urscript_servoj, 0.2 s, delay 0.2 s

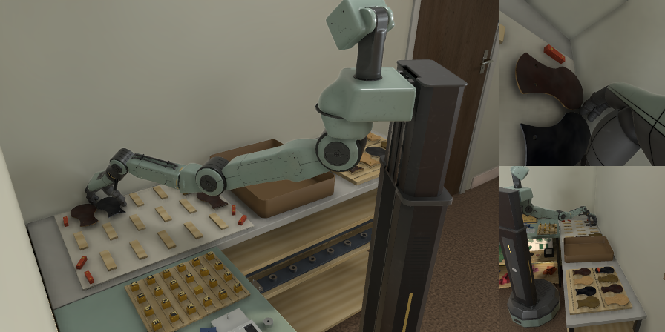R joints 20 61 34 -15 -53 -13, 869 -344 28, -4 -39 -92, 98 -18 4, 99, tips 19 -3 148, 31 116 150, 8 115 150, -13 49 80. Torso joints 513. Base. Camera 289 1041 879, 3 -89 -45, -100 -2 -2
servoj([0.3539, 1.0698, 0.5998, -0.2538, -0.9257, -0.2327])
rq_move(35)
set_thumb([0.019, -0.003, 0.148])
set_index([0.031, 0.116, 0.150])
set_middle([0.008, 0.115, 0.150])
set_ring([-0.013, 0.049, 0.080])
set_torso([0.513])
set_base([0.000, 0.000, 0.0000])

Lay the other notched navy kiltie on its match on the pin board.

servoj([0.3559, 1.0802, 0.5778, -0.2430, -0.9194, -0.2319])
rq_move(54)
set_thumb([0.019, 0.001, 0.148])
set_index([0.030, 0.113, 0.150])
set_middle([0.008, 0.112, 0.150])
set_ring([-0.013, 0.049, 0.079])
set_base([0.000, 0.000, -0.0003])
